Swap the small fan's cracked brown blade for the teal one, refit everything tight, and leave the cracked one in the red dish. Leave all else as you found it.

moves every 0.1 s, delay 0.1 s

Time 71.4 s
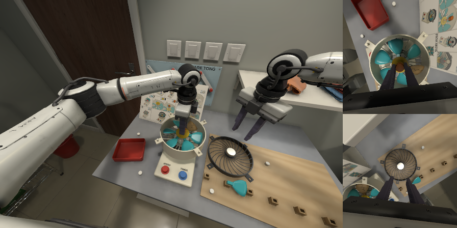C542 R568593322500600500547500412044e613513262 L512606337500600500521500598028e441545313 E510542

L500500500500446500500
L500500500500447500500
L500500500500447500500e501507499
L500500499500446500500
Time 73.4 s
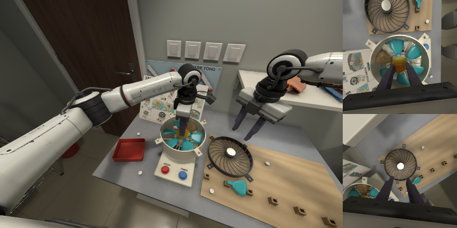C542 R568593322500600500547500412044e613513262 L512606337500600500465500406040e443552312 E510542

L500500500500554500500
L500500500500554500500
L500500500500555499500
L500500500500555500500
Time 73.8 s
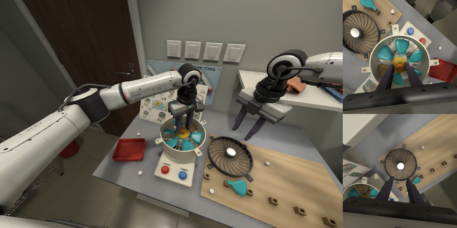C542 R568593322500600500547500412044e613513262 L512606337500600500408500461040e442549312 E510542

L500500500500554500500
L501500500500554500500
L500500501500554500500
L500500500500554500500
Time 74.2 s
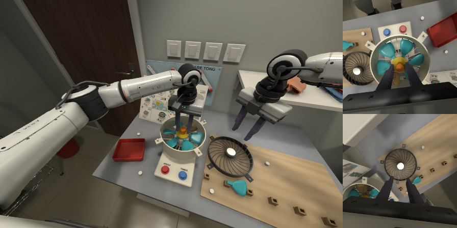C542 R568593322500600500547500412044e613514262 L512606337500600500409500542040e442547313 E510542

L500500500500554500500
L500500500500554500500
L500500500500554500500
L500500500500555500500
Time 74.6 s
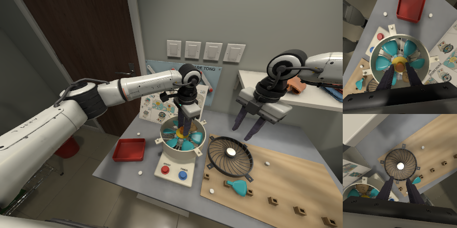C542 R568593322500600500547500412044e613514262 L512606337500600500469500595040e442546313 E510542

L499500500500555500500
L499500500499554500500
L500500500499554500500
L501500500500554500500
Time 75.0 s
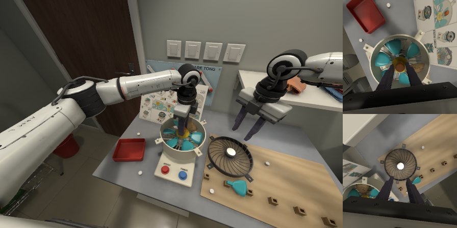C542 R568593322500600500547500412044e613514262 L512606337500600500550500587040e441544313 E510542

L500500500500554500500
L500500500500555500500
L500500500500555500500
L500500500500554500500
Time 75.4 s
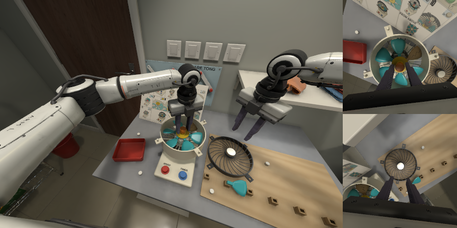C542 R568593322500600500547500412044e613514262 L512606337500600500598500522040e441543313 E510542

L500500500500550500500
L500500500500531500500
L500500500500511500500
hold
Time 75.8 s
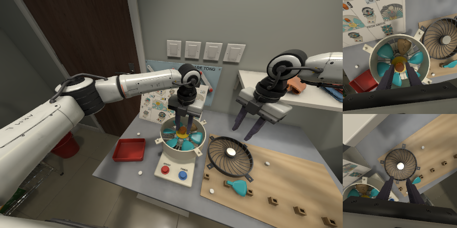C542 R568593322500600500547500412044e613514262 L512606337500600500590500456040e441542313 E510542

L500500500500500500460
hold
hold
hold
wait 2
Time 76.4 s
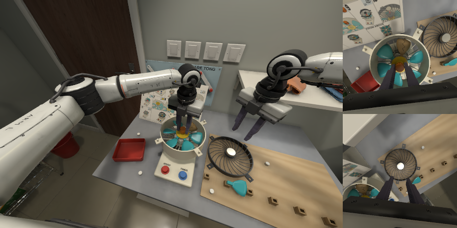C542 R568593322500600500547500412044e613514262 L512606337500600500589500454029e441542313 E510542

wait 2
L500499500
L500498500500496500500
L500498500500477500500
L500498500500456500500e502505500
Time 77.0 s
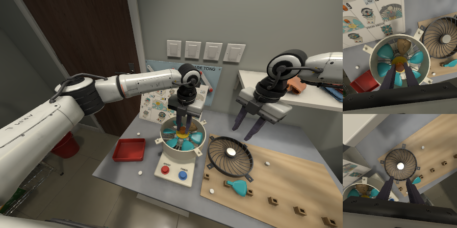C542 R568593322500600500547500412044e613513262 L512606337500600500592500461029e441542313 E510542

L500498500500447500500
L500498500500446500500
L500498500500446500500
L500498500500446500500
